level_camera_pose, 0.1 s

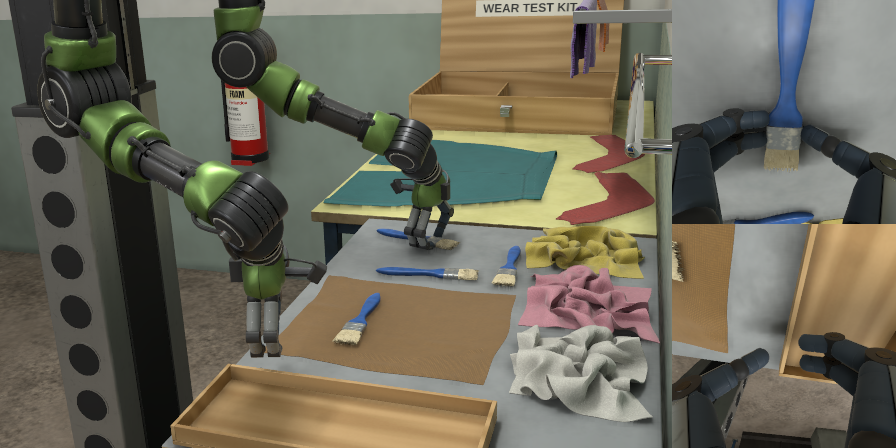R -117 543 1025, 0 100 0, -6 0 -100, 28, tips 0 -23 129, 12 22 131, -12 22 131. L 161 605 1545, 1 100 1, 62 -2 79, 30, tips 0 24 128, 12 -22 130, -12 -23 130. Base. Camera 1405, -2 34 94, 100 5 0
R471636506500600500494500400028t500500500i500500500m500500500 L540651636501600501562498579030t500500500i500500500m500500500 B500500500

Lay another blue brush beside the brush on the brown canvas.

L540650636501600501562498579015t500497499i500502500m500503499
